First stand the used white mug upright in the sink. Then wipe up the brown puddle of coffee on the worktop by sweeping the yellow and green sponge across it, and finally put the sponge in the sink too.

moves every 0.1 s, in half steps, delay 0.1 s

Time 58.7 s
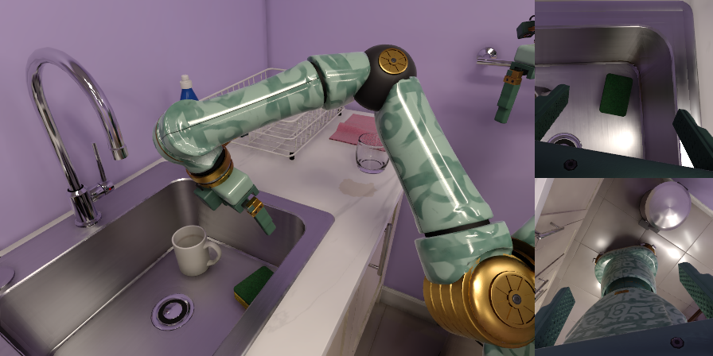C533 R619569400500600500597500525110e688536401 L485600371532590530570500428110e537538371

done
